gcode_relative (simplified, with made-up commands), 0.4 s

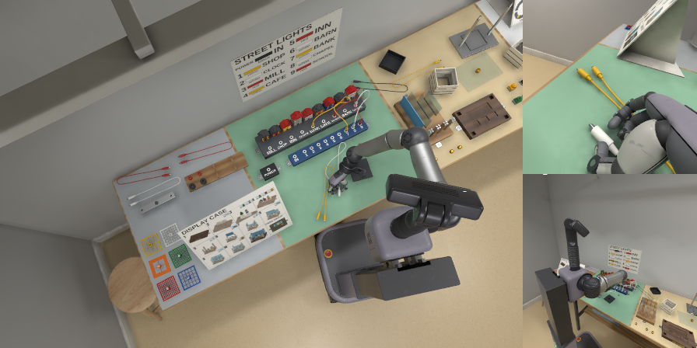R 292 85 4, -57 -5 -82, -10 100 1, 11, tips 14 23 90, 14 56 91, 6 37 62, -9 34 52. Base. Camera -34 352 1687, 28 3 -96, -21 -97 -9

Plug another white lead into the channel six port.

G91 G1 X-1.6 Y-0.4 Z-1.9 A0.1 B0.5 C0.0 S2.3
M100 (thumb) 1.0 5.1 0.0
M100 (index) 1.2 -8.9 -0.2
M100 (ring) 0.9 0.0 -1.0
